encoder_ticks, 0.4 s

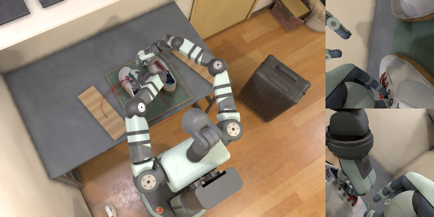R joints 103 27 72 60 31 -46 -103, 622 -68 933, 3 30 -95, 24 92 30, 9, tips 12 24 105, 13 54 106, 5 36 63, -8 34 56. L joints 111 -14 57 67 74 12 -27, 591 6 861, 9 47 -88, -99 16 -2, 2, tips 12 -29 105, 13 -50 105, 5 -37 63, -8 -34 56. Torso joints 638. Base. Camera -30 280 2260, 27 -23 -94, -51 -86 6
3216,2356,2873,2731,2399,1524,881,9,12,24,105,13,54,106,5,36,63,-8,34,56,3306,1884,2698,2806,2887,2188,1739,2,12,-29,105,13,-50,105,5,-37,63,-8,-34,56,638,0,0,2048

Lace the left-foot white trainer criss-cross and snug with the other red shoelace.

3216,2356,2873,2731,2398,1524,881,9,12,24,105,13,54,106,5,36,62,-8,34,55,3291,1888,2685,2802,2873,2198,1738,2,12,-29,105,13,-50,105,6,-37,62,-8,-34,56,638,0,0,2048
